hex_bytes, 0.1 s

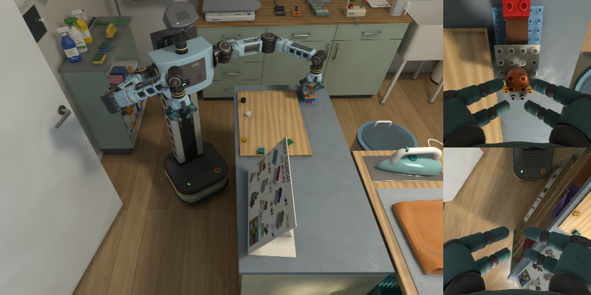R -201 891 973, 0 100 0, 86 0 50, 19, tips 19 -18 109, 19 17 109, -19 17 109, -19 -17 109. L 497 1098 1418, -3 100 0, 100 3 -2, 35, tips 18 25 110, 19 -25 110, -19 -18 109, -19 18 109. Base. Camera 2037, -2 75 67, 100 3 0

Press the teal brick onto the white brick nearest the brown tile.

800800800800800800D458008008008008008008008008008008008007FF7FC7E17F77FB800B85800800800800800800800800800800800800800800800
